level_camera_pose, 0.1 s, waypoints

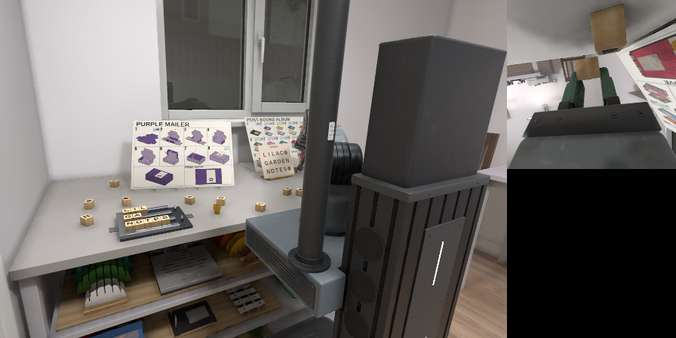R 354 319 1432, 57 58 58, -71 -1 70, 28. Base. Camera 1119, 1 26 97, 100 -3 0
R588580608557558558429499570028 B500500500

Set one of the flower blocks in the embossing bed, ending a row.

R581567600557558558429500570022
